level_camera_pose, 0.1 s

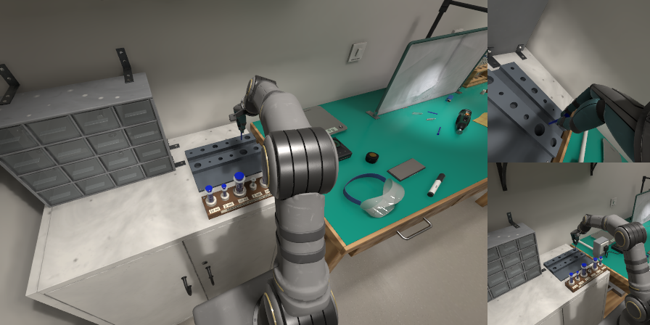R -9 465 610, 0 100 2, -40 -2 92, 0, tips 13 30 105, 14 44 106, 5 36 57. Base. Head -24 46. Camera 603, 0 72 69, 100 0 0
R498616403500600502460498592000t500500500i500500500m500500500 B500500500 E500500

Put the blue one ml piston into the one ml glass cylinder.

R502615386500600502460498592000t502509497i501492498m500501499
